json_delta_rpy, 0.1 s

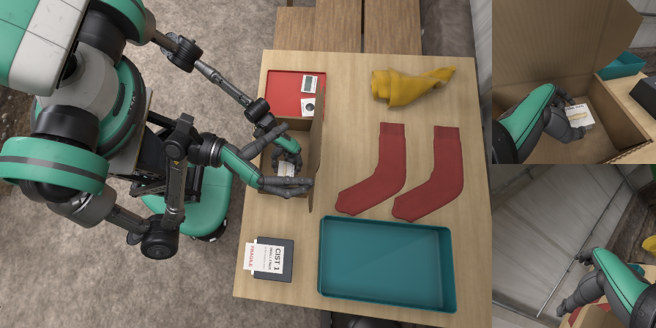R 518 -134 465, 90 44 -7, 44 -90 -1, 96, tips 15 -12 123, 21 106 124, 4 106 125, -13 107 122, -28 104 102. L 509 -45 46, -1 -64 -77, -100 1 0, 32, tips 15 -14 124, 15 -79 125, 6 -44 63, -10 -42 56, -22 -41 51. Base. Camera 501 -318 996, -13 28 -95, 99 12 -10

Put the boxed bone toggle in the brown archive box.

{"left": {"position": {"x": 0.0, "y": 0.5, "z": -2.8}, "grip": 0.18, "thumb": {"thumb_x": -0.5, "thumb_y": 5.5, "thumb_z": 1.0}, "index": {"index_x": -0.7, "index_y": -5.2, "index_z": 1.1}}}
